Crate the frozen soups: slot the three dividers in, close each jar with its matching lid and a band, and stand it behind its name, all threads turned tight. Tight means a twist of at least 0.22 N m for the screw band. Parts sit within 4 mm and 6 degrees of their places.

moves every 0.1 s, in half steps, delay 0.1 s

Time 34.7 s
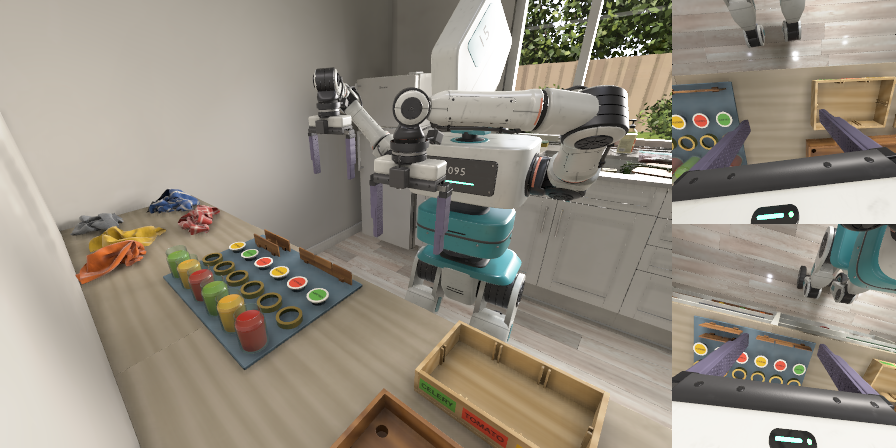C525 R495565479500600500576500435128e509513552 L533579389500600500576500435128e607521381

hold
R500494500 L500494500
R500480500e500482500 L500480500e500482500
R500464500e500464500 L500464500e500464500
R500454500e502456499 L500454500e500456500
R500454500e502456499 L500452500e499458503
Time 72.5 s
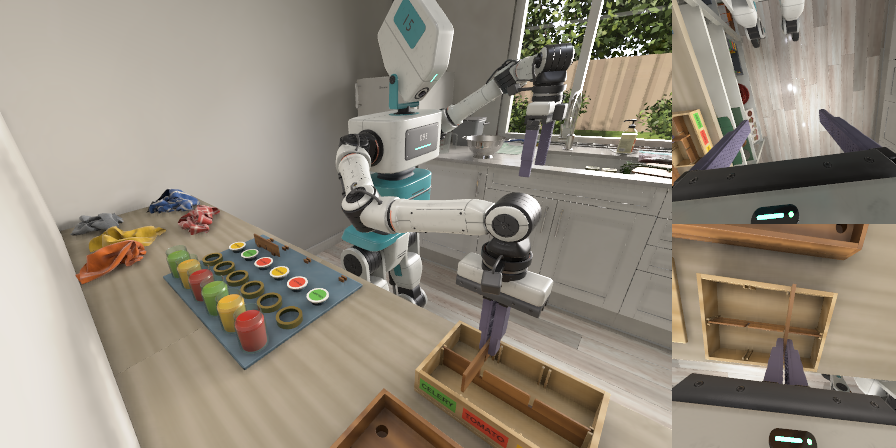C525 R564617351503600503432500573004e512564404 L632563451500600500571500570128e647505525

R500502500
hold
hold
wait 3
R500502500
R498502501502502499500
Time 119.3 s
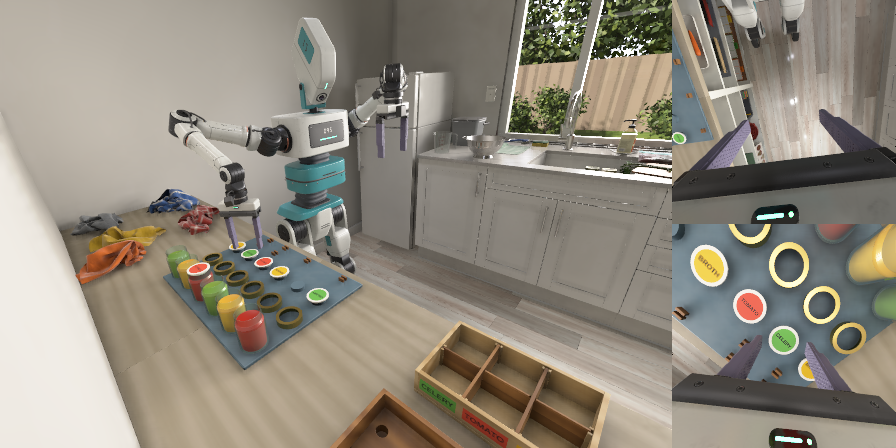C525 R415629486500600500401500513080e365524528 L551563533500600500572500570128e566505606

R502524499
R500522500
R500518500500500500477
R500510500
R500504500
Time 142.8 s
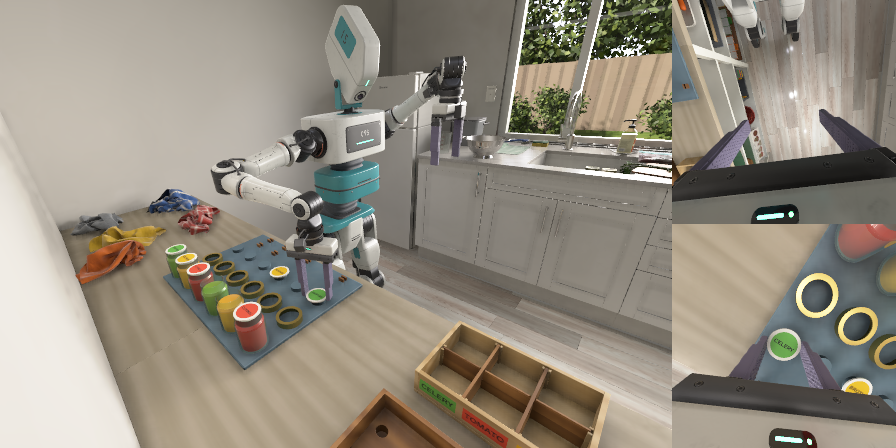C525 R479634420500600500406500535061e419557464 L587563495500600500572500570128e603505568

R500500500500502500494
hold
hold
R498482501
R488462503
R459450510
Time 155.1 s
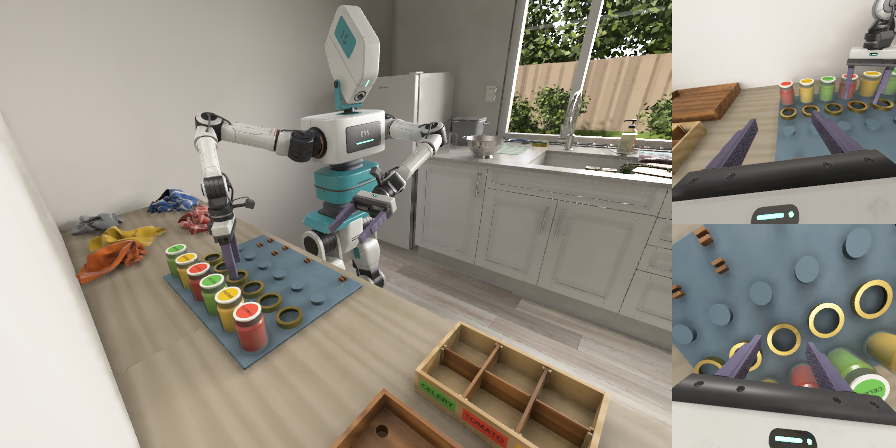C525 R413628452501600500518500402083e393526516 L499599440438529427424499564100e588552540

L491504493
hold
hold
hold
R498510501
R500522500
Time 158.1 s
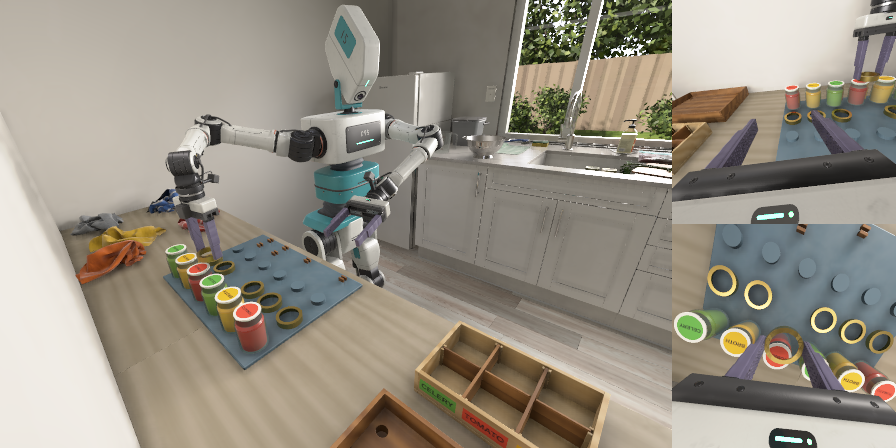C525 R398607437501600501589499454067e393530510 L497600439441526424421500562100e587553539

R483516483499472503500
R493514494499484503500
hold
hold
hold
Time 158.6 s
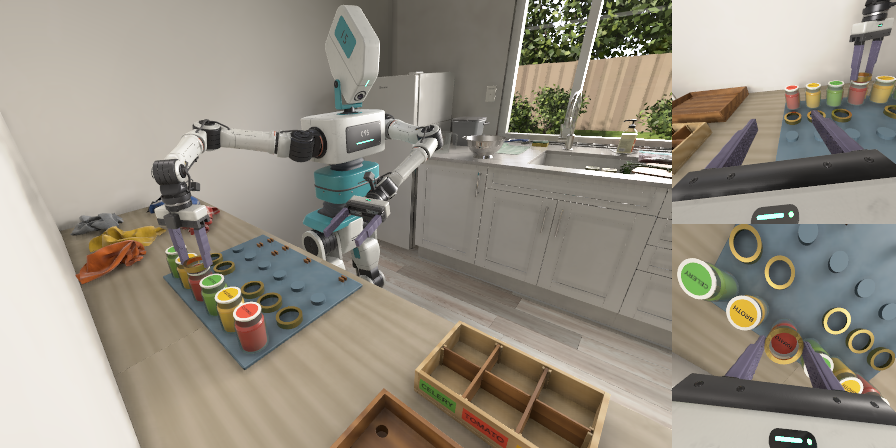C525 R394610434500600501596500471067e393531508 L497599439440526424421500562100e587553539

R500510500
R500518500
R500520500
R500516500
R502510499
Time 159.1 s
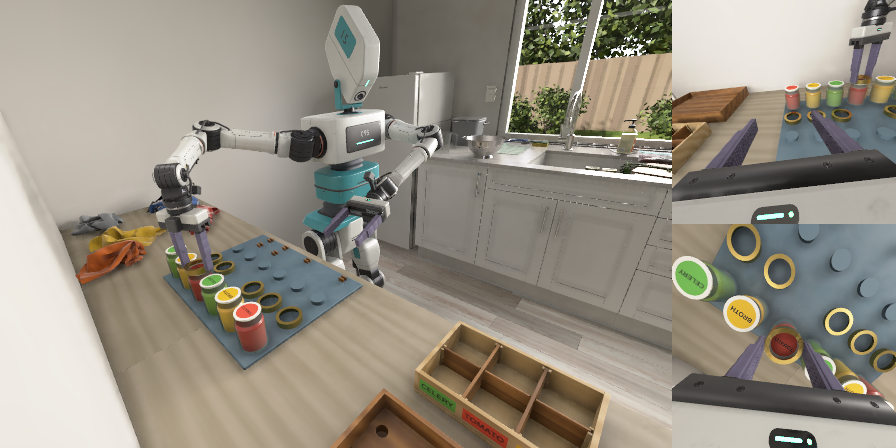C525 R394614434500600501596500471067e393532507 L497599439440526424421500562100e587553539

R501504497497500499500
hold
hold
R501504497500524500500
R501504497500550500500
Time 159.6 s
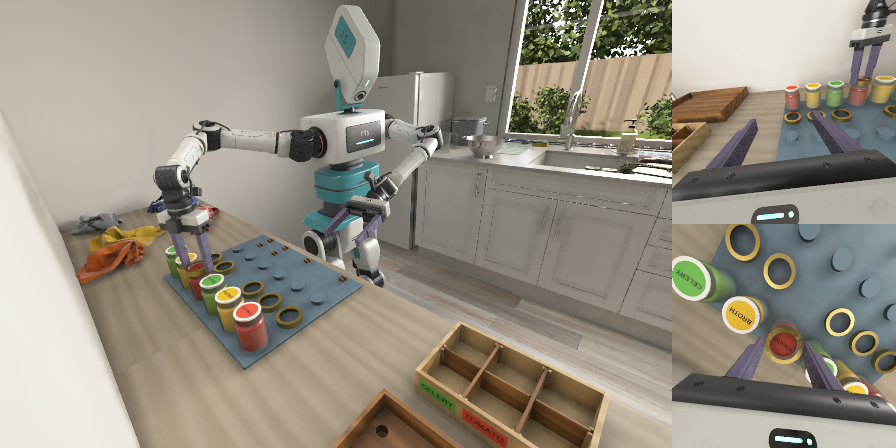C525 R395614434500600500593500464067e393532507 L498599439440526424421500562100e587553539

R499504498500574500500e501496497
R499506498500594500500
R500506500500604500500
R500506500500604500500
R500504500499604498500e503492497
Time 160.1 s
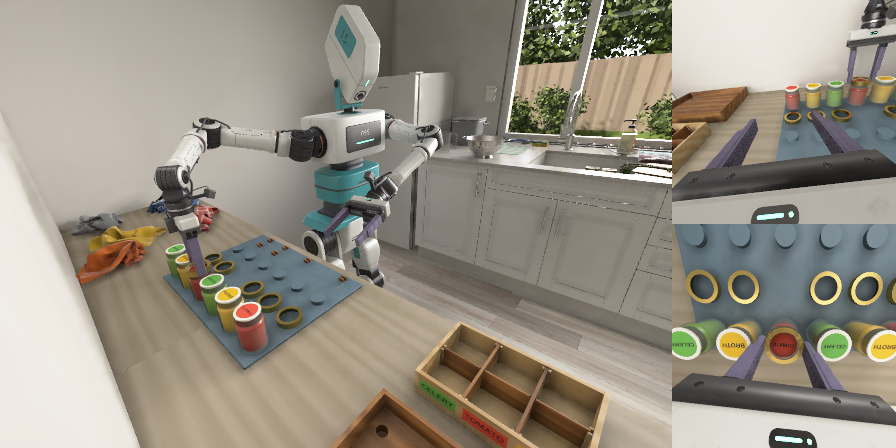C525 R395614434500600500543500410067e394528507 L498599439440526424421500562100e587553539

R500504500499604498500
R500506500500604500500
R500506500500604500500
R500506500500604500500e506486498
R500504500500606500500
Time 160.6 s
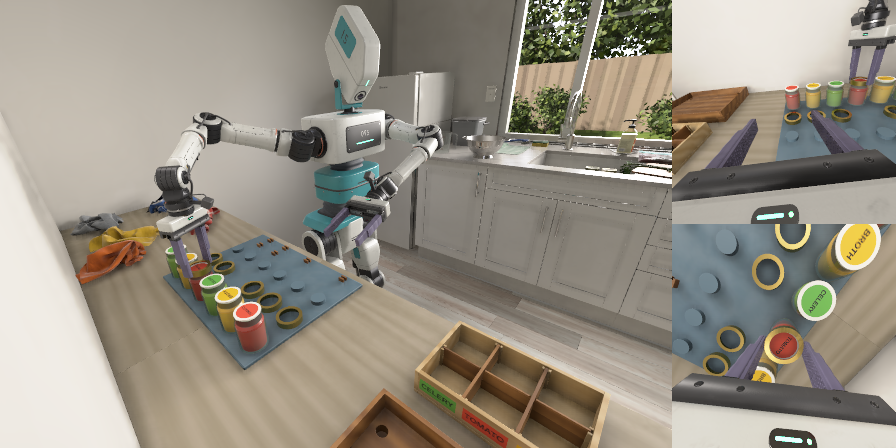C525 R394615434500600500448500415067e395525505 L498599439440526424421500562100e587553539

R500504500499606498500
R500504500500604500500e507486495
R500504500500604500500
R500504500500604500500
R500504500500604500500
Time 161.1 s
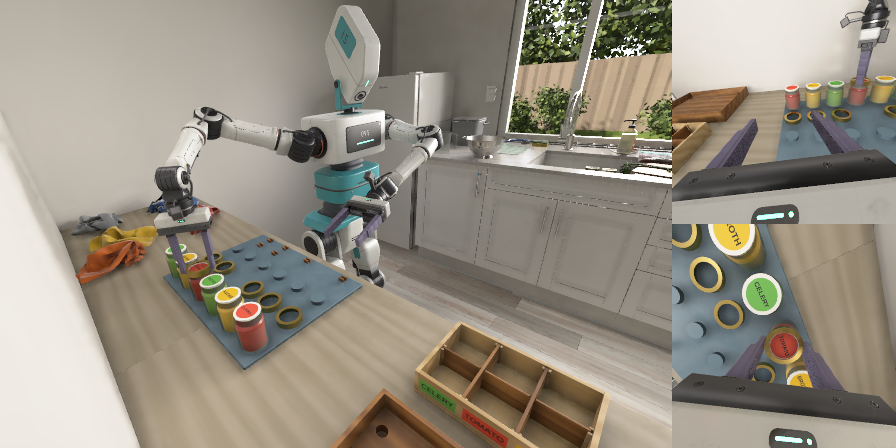C525 R394615434500600500400500497067e398520504 L497599439440526424421500562100e587553539

R502504499500604500500
R502504499500604500500e510484492
R502504499499604498500
R500504500499606498500
R502504499500606500500
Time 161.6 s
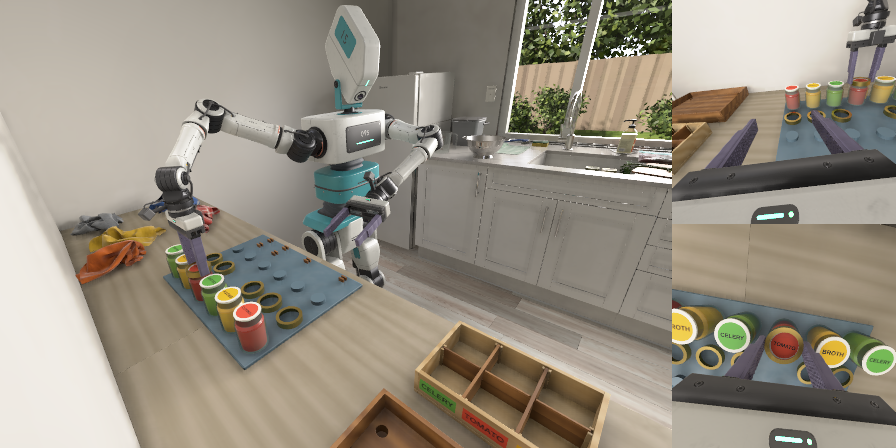C525 R395615434500600500443500582067e401514501 L497599439440526424421500562100e587553539

R502504499500604500500
R502504499499604498500e516482485
R502504499499604498500
R502504499500604500500
R502504499500604500500
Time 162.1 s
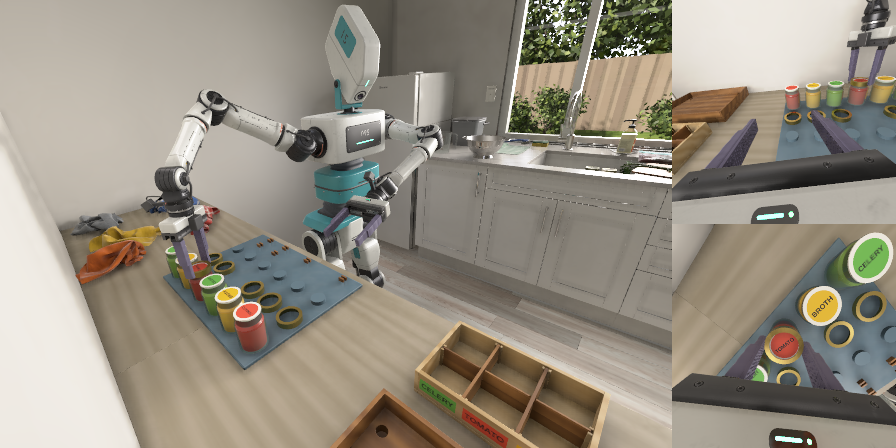C525 R394615434500600500538500592067e407508496 L497599439441526424421500562100e587553539

R502504499500602500500e521484481
R502504499500588500500
R502504499500568500500
R502504499500538500500
hold
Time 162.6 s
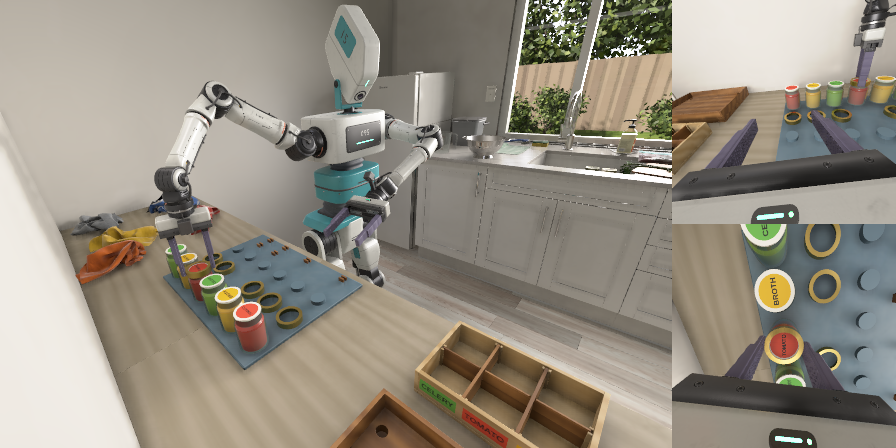C525 R394615434500600500592500538067e411504493 L497599439441526424421500562100e587553539

hold
R502490499500490500500
R502474499500476500500
R502446499498456501500
R504422500497436499500
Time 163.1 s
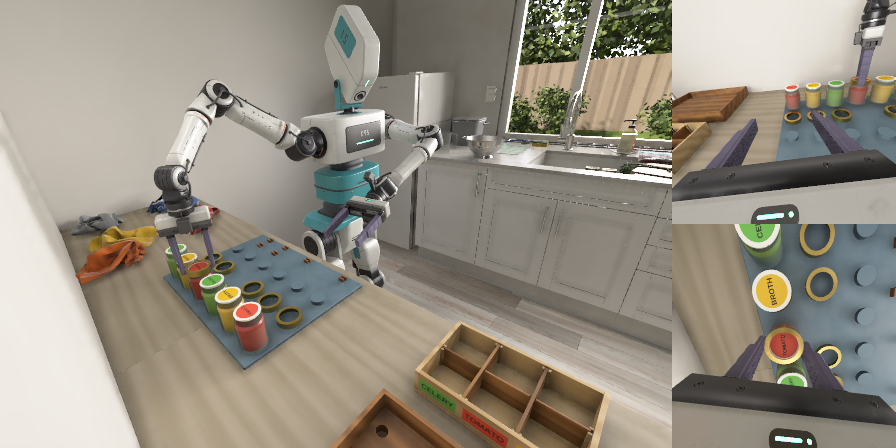C525 R395612434500600500587500549067e411503496 L497600439440526424421500562100e587553539

R509400501500418500500
R518394497500406500500e492490544
R543416496500400500500e490498534 L500500500
R571446494498398501500
R595474491498396501500
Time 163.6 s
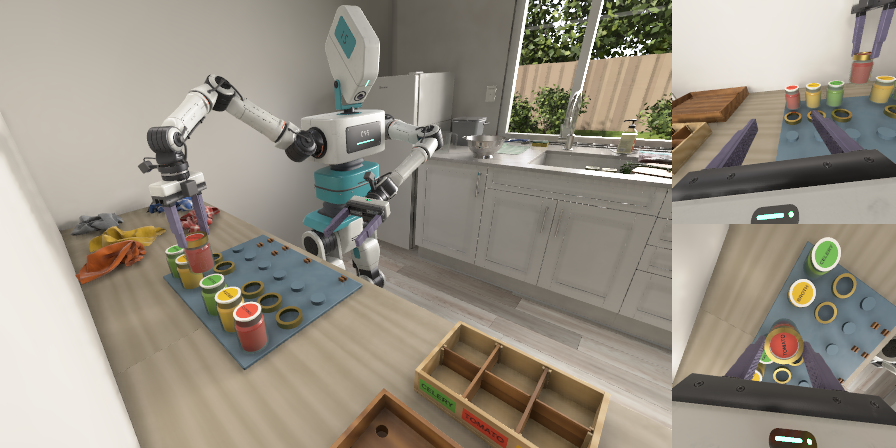C525 R404587433499600500511500599067e409500505 L497599439440526424421500562100e587553539

R613492488499396498500
R620500487501398497500
R619500490500398500500
R619500490499396498500
R620498489501398497500e496538446
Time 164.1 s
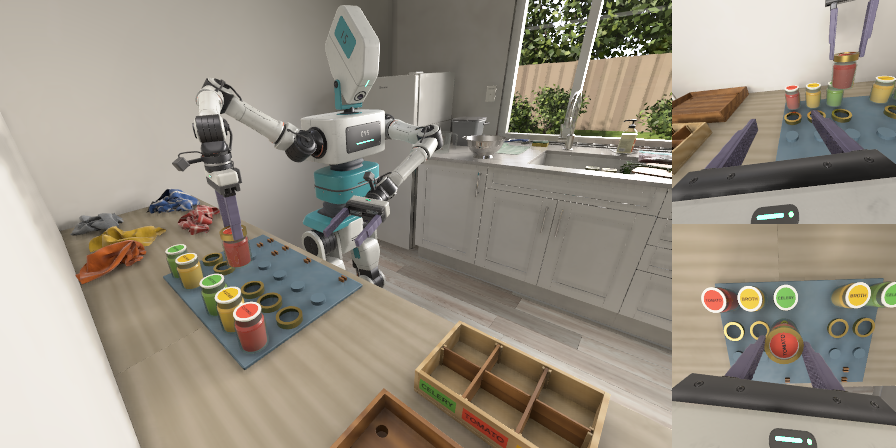C525 R433587430499600500428500570067e409504498 L497599439441526424421500562100e587553539

R620500487499398498500e503542437
R618502488499398498500
R619500490499398498500
R618498488499398498500
R614498490499400498500e546522432
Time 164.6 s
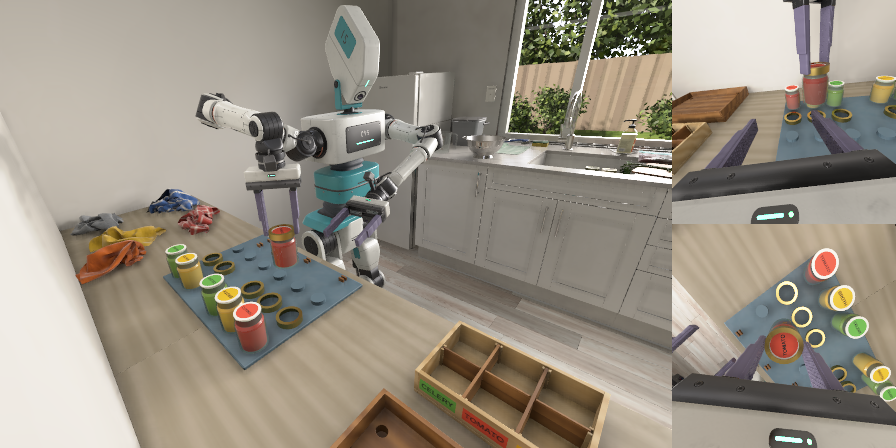C525 R466587427499600500403499477067e415516478 L497599439441526424421500562100e587553539

R607498494499404498500e560494446
R593496513501404497500
R579496531501400497500
R564496548499396498500
R555496558499398498500
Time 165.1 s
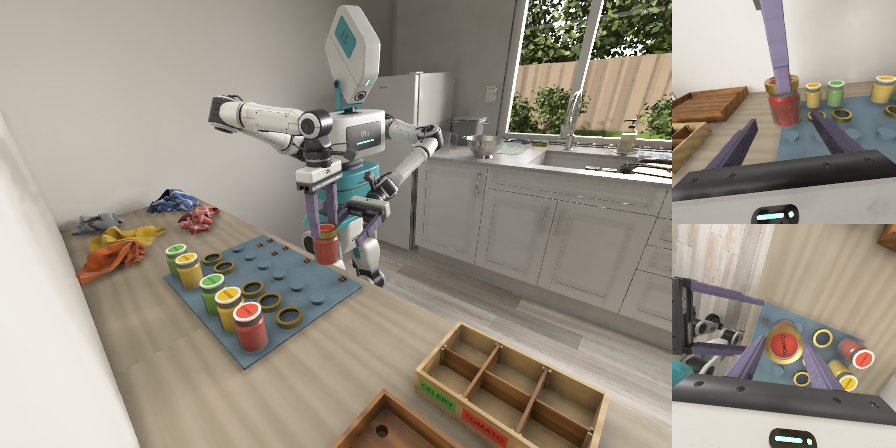C525 R491588431499600500463500407067e427513468 L497600439441526424421500562100e587553539

R548496556499406498500
R539496549500418500500
R527498537502440499500
R520498522502462499500 L500500500500500500460
R509498512500480500500 L500500500500500500460
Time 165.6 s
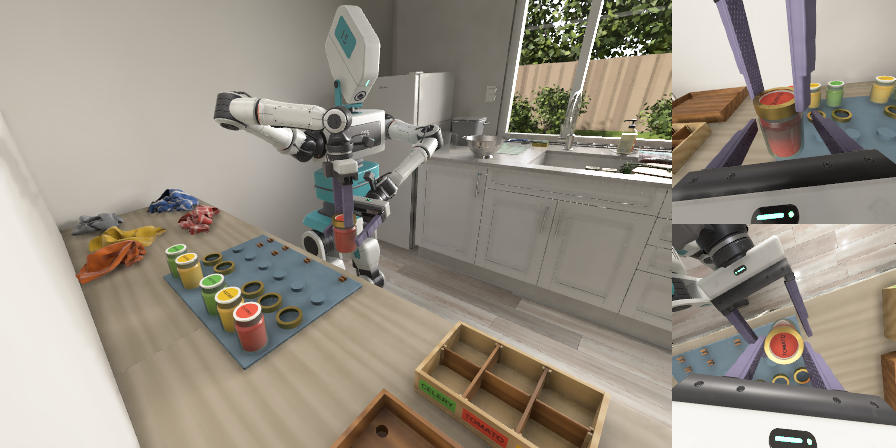C525 R502588444500600500537500407067e431512467 L497599439441526424421500562100e587553539

R504498505 L500500500500500500460
hold
hold
L501500502500500500460
L497498503500500500490
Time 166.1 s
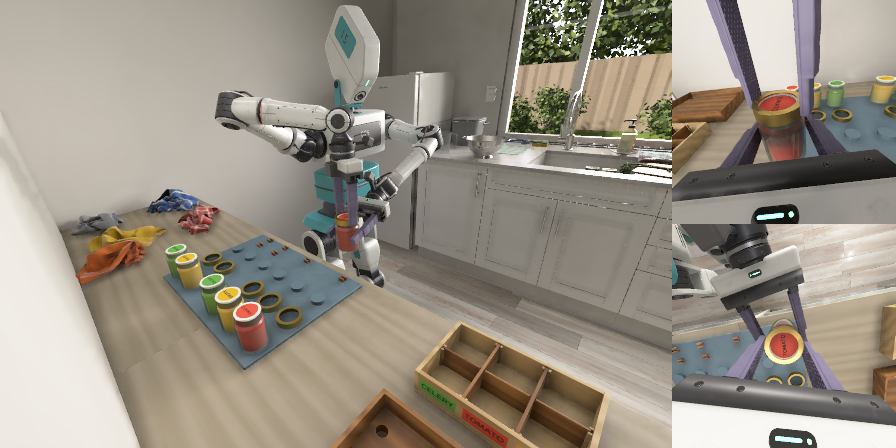C525 R503588445500600500542500409067e431512467 L498600438441526424421500561068e587553539

L497498503500500500490
L497500503500500500490
hold
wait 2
R501498497499528498500
R501498497499558498500
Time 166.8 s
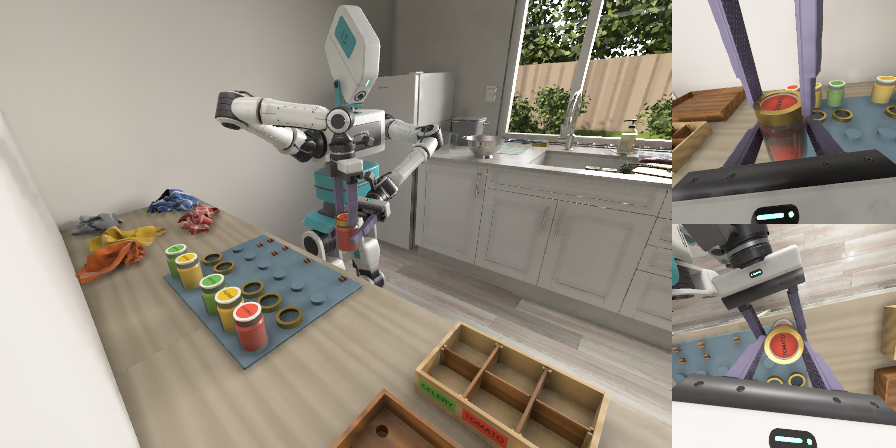C525 R503588445500600500539500408067e431511467 L498600439441527424421500561068e587552539

R501498497499580498500
R501498497499594498500
R502498499499602498500e506480510
R502498499498604501500
R502498499500602500500
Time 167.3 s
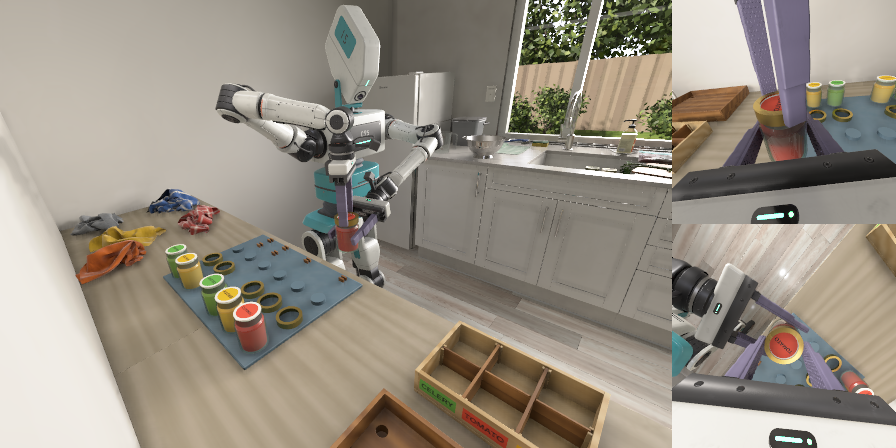C525 R503588445500600500459500409067e433505470 L498600439441527424421500561068e587552539

R501498497499602498500
R501496497499604498500
R499498498500604500500
R502498499500602500500e513480512
R502498499498602501500e507490508
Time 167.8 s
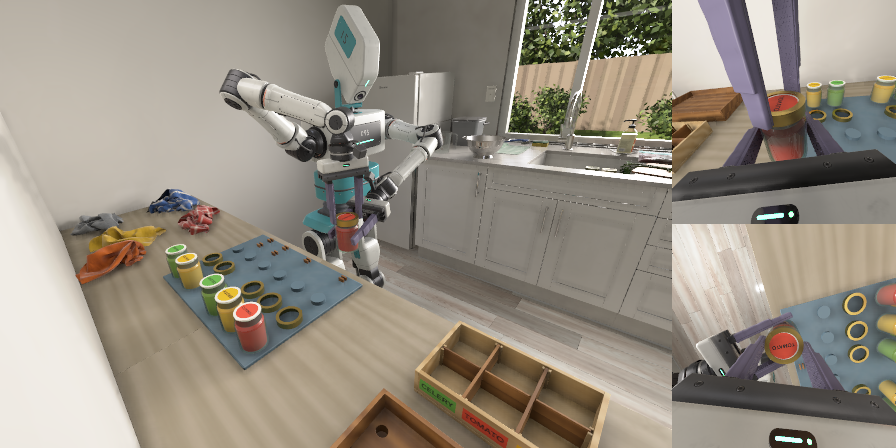C525 R503588445500600501401500483067e437498474 L498600439441527424421499561068e587552539

R501498497500604500500e503496503 L496498501
R501498497499600498500e499502498
R501498497499586498500e497502499
R502498499499572498500 L499498503498500501500
R504498499500554500500e504498499
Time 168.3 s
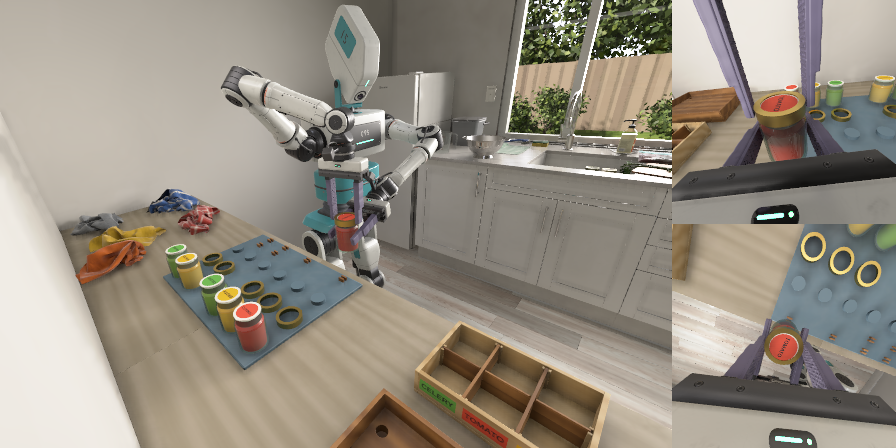C525 R502588445500600500427500569069e438497475 L498600439440526425422500562068e587554540

R503498501500534500500e494512490
R499500498499516498500 L494498500
R501500497
hold
hold
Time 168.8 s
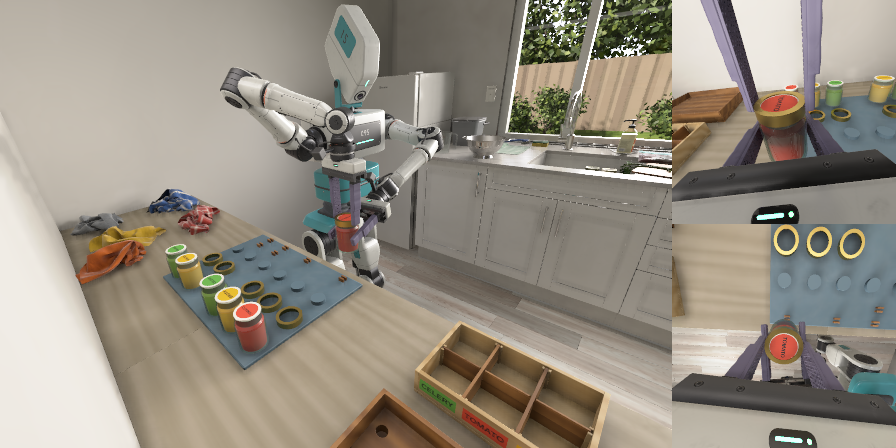C525 R503588445500600500437500578067e437498474 L498600439440526425422500563068e587554540

B502500500
B510500500
B522500500
B533500500
B543500500
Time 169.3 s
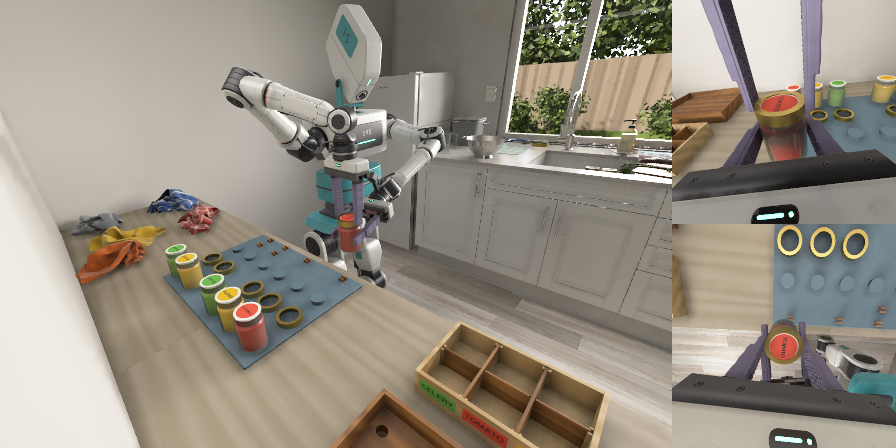C525 R507588441500600500437500578067e443498467 L502600434440526425422500562068e593554533

B551500499
B557500499
B561500500
B563500500
B563500499
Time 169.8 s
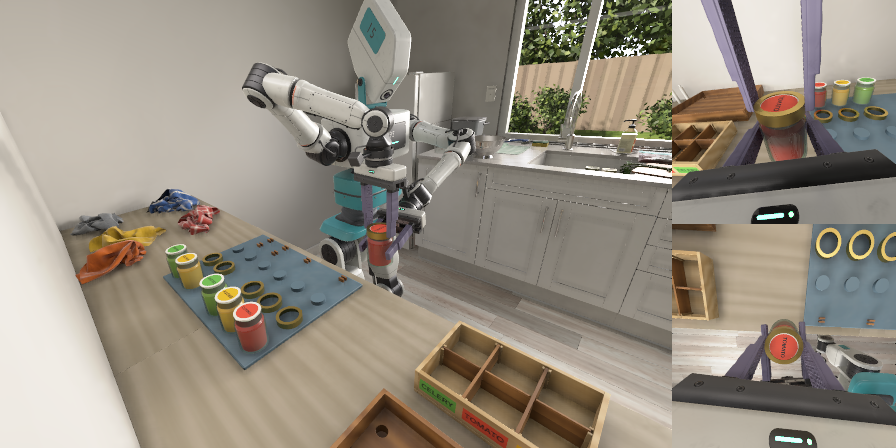C525 R528588418500600500438500578067e465498444 L523600412440526425422500562068e616554510

B562500499
B558500500
B552500500
B544500500
B535500499
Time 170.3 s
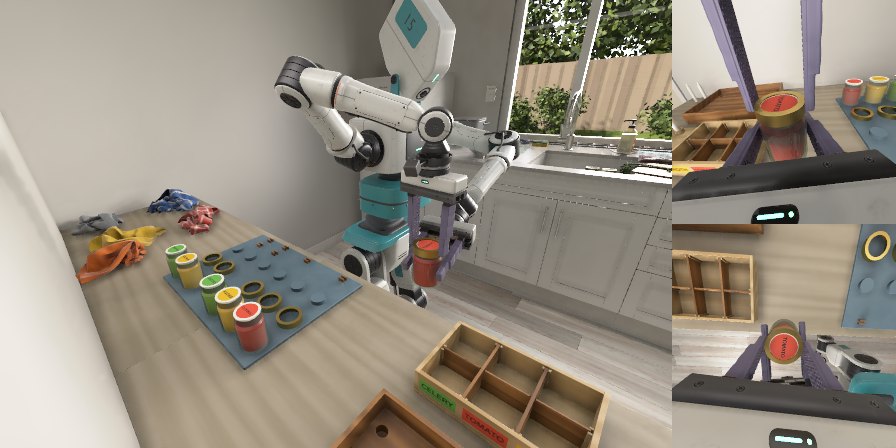C525 R551589395500600500438500578067e486498422 L546600389439526425422499563068e637554488

B525500499
B514500500
hold
hold
R499496503500500500500 L499498503500500500500 B500500500
